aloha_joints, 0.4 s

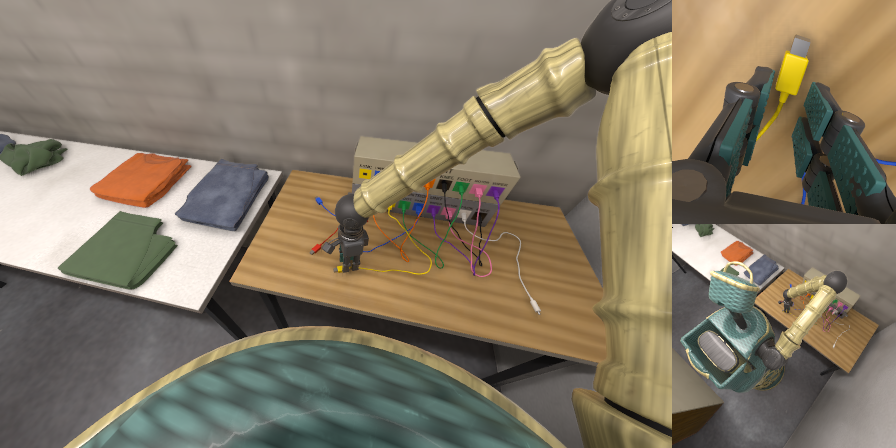R joints 120 1 45 118 -77 -40 -22, 530 105 43, 0 0 -100, 87 49 0, 28. Torso joints 678. Base. Camera 125 23 703, 62 19 -76, 30 -96 0
[2.086, 0.024, 0.778, 2.059, -1.337, -0.693, -0.377, 0.25, 0.678, 0.000, 0.000, 0.000]

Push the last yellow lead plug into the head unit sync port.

[2.050, 0.006, 0.754, 2.039, -1.362, -0.674, -0.358, 0.25, 0.677, 0.000, 0.000, 0.000]
